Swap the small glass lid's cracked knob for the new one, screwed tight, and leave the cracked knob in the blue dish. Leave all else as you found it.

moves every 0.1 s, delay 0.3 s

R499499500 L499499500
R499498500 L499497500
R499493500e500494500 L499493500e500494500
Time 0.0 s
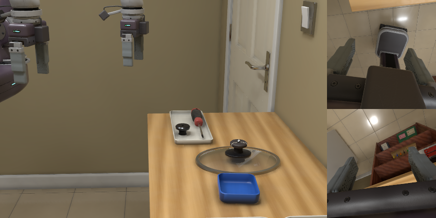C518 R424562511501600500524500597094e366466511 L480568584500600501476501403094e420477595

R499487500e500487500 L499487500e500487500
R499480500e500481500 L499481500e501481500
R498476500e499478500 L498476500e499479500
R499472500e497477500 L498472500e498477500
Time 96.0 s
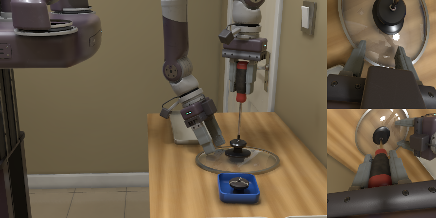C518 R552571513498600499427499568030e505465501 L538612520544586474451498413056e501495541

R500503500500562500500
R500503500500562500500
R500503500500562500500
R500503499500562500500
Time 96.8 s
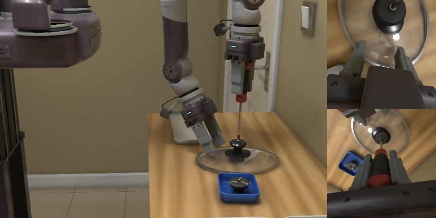C518 R552571513500600502582499557030e505464500 L538612520544586474451498413056e501495541

R500502499500558499500
R500498499500538499500
R500495499500510500500
R500494499500478500500
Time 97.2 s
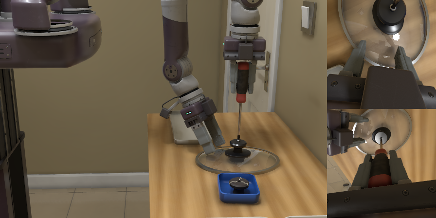C518 R552571513502600501596499472030e504464500 L538612520544586474451498413056e501495541

R499497500500453500500
R499499500501441501500
R500500499501439501500
R500500499500439501500
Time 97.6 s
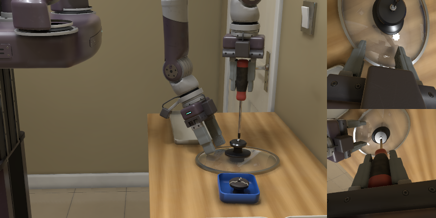C518 R552569513502600501600498494030e504463500 L538612520543586474451498413056e501495541

R499500499500439500500
R499499500501439500500
R500499500501438500500
R500499499500439500500
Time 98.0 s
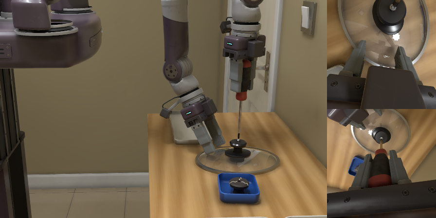C518 R552569513499600502568499574030e504463500 L538612520543586474451498413056e501495541

R500500499500439500500
R500500499500438500500
R500500499500438500500
R500499499500438500500
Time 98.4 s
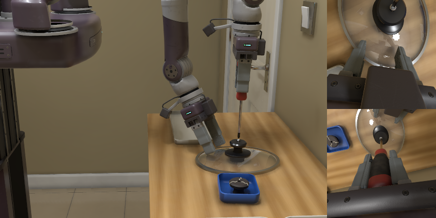C518 R551569513498600501485499599030e505464500 L538612520543586474451498413056e501495541

R500499499500438500500
R500499500500438500500
R500500500500439500500
R500500499500438500500
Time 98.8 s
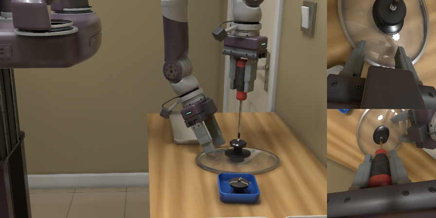C518 R552569512498600499413499549030e505464500 L538612520543586474451498413056e501495541

R500500499500438500500
R500499500500438500500
R500499500500438501500
R500499500500438501500
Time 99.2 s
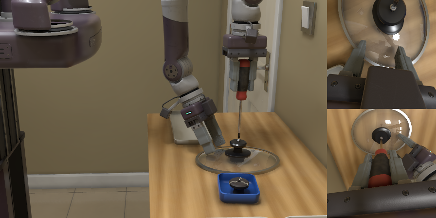C518 R552569512500600498407499463030e504464501 L538612520543586474451498413056e501495541

R500500499501443500500
R500500499501464500500
R500500499500486500500
hold
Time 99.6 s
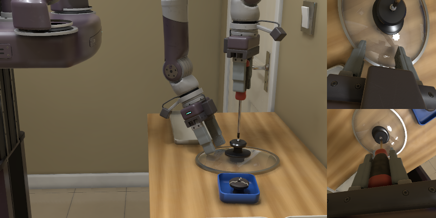C518 R552569512501600498469499405030e504463501 L538612520543586474451498413056e501495541

hold
R499504500500501500500
R499507500500506500500
R500506500500525500500
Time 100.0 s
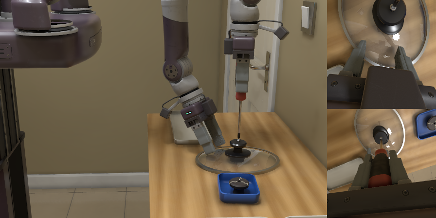C518 R552569512502600498482499402030e504463501 L538612520543586474451498413056e501495541

R500504500500546500500
R500503499500558500500
R499503499500561500500
R499503499500562500500
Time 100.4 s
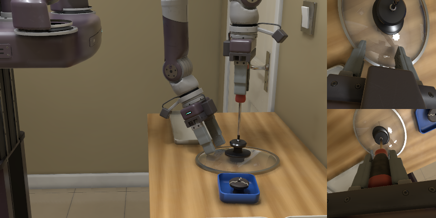C518 R552571513501600498449499414030e504464501 L538612520544586474451498413056e501495541

R499503500500563500500
R499503500500563500500
R499503500500562500500
R500503500500562500500
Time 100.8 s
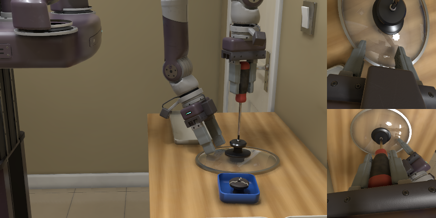C518 R552571513500600498401499485030e505465501 L538612520544586474451498413056e501495541

R500503500501562500500
R499503500501562500500
R499503500500562500500
R500503500500563500500
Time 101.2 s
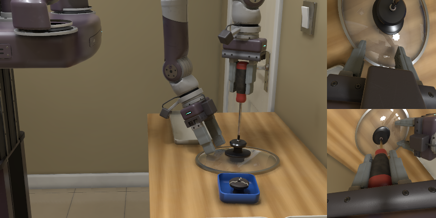C518 R552571513498600499427500568030e505465501 L538612520544586474451498413056e501495541

R500503500501563500500
R500503500501562500500
R500503500501563500500
R500503500501563500500
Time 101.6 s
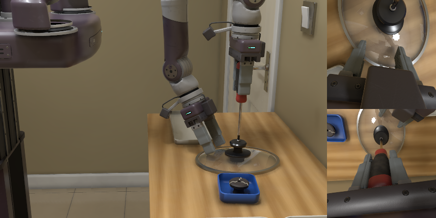C518 R551571513498600500507500600030e505465500 L538612520544586474451498413056e501495541

R500503500501563500500
R500503500501563500500
R500503500501562500500
R500503500500562500500
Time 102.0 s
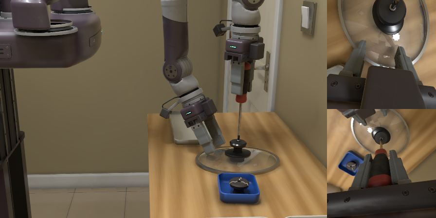C518 R552571513500600501582499557030e505464500 L538612520544586474451498413056e501495541

R500502500500559500500
R500498499501538500500
R500495499501511500500
R500494500501478500500
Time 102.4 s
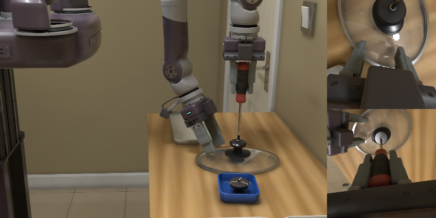C518 R552571513502600501596499473030e504464500 L538612520544586474451498413056e501495541

R500496500500453500500
R499499500500442500500
R500500500500439501500
R500500499501439501500
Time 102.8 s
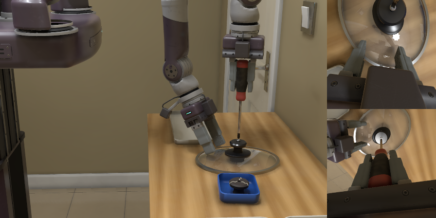C518 R552570513501600502600499494030e504463500 L538612520544586474451498413056e501495541

R500499499501438500500
R499499499500438500500
R499499499500438500500
R500500500500439501500
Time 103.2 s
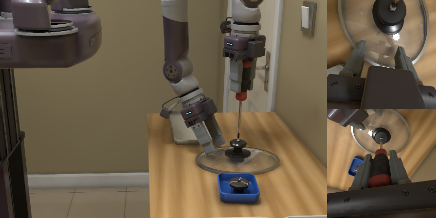C518 R552570513499600503568499574030e504463499 L538612520543586474451498413056e501495541

R500500499500439501500
R500500499500439500500
R500499499501438500500
R499499499501437500500
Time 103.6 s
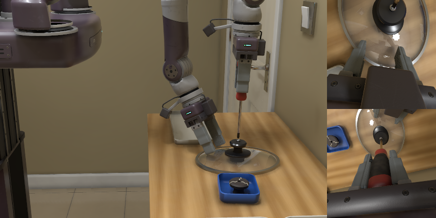C518 R551570513497600501484499599030e505464500 L538612520543586474451498413056e501495541

R500499499500438500500
R500500500500438500500
R500500500500439500500
R500500499500439500500
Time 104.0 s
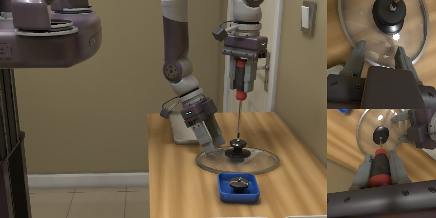C518 R551569512498600499413499549030e504464500 L538612520543586474451498413056e501495541

R500499499500438500500
R500499500500438500500
R500500500501439500500
R501500500501438501500
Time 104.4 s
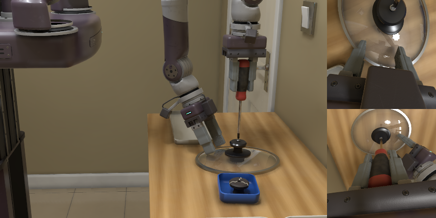C518 R552570512500600497407499462030e504464501 L538612520543586474451498413056e501495541

R501499499500442500500
R500499499500463500500
R499500500500486500500
R500500500
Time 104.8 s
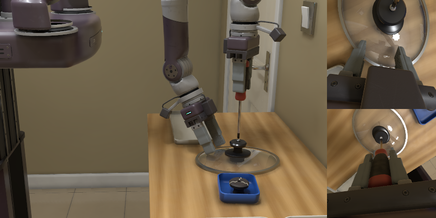C518 R552570513502600498470499405030e504463501 L538612520543586474451498413056e501495541

hold
R500500499
R500504499500501500500
R500507499500506500500
R500506500500526500500
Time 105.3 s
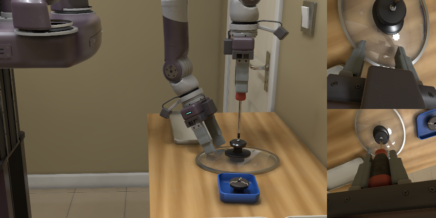C518 R552570513502600498482499402030e504463501 L538612520543586474451498413056e501495541

R500504499500546500500
R500503499500558500500
R499503499500561500500
R499503500500562499500
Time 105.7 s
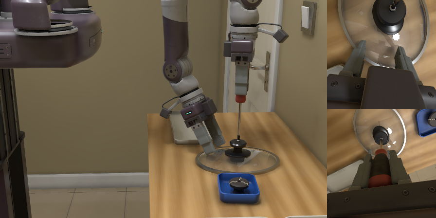C518 R552571513501600498458498409030e505465501 L538612520544586474451498413056e501495541

R499503500500562499500
R500503500500563500500
R500503500500562500500
R500503500500562500500
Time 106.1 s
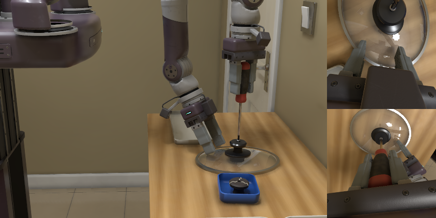C518 R552571512500600498407499463030e505465501 L538612520544586474451498413056e501495541

R500503500500562500500
R500503500501563499500
R499503500500563499500
R500503500500563499500
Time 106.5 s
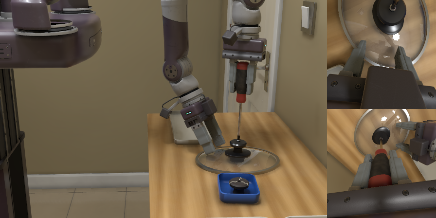C518 R552571513498600498419499559030e505466501 L538612520544586474451498413056e501495541

R500503500501562500500
R500503499501562500500
R500503500501563500500
R500503500500563500500
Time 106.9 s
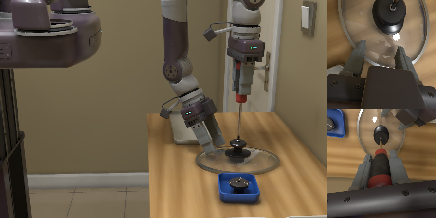C518 R552571513498600500496500600030e505465500 L538612520544586474451498413056e501495541

R500503500500563500500
R500503500500563499500
R500503499501563499500
R500503499501562499500
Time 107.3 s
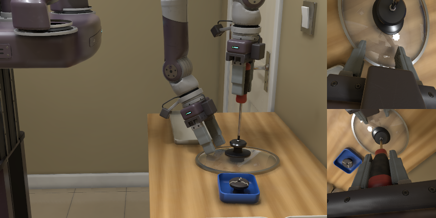C518 R552571513499600501575500566030e505465500 L538612520544586474451498413056e501495541

R500502499501558500500
R501498500500538500500
R500495500500511500500
R500494500500478500500
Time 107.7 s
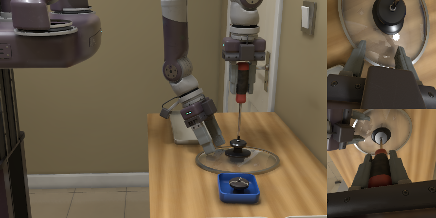C518 R552571513502600501598499482030e504464500 L538612520544586474451498413056e501495541

R499497500500453500500
R500499500501441500500
R500499499501438501500
R500499499500439501500
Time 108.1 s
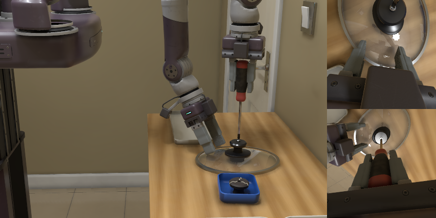C518 R552570513502600501599499483030e504463500 L538612520543586474451498413056e501495541

R499500499500439500500
R499500500500438500500
R500500499500439501500
R500500499500438501500
